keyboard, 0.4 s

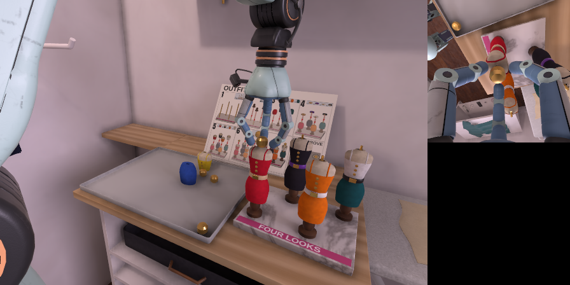R 111 172 487, 0 100 -1, 97 0 23, 36, tips 0 -26 147, 22 13 146, -22 13 146. Base. Camera 385, 1 36 93, 100 -3 0

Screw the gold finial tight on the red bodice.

> q46 j1
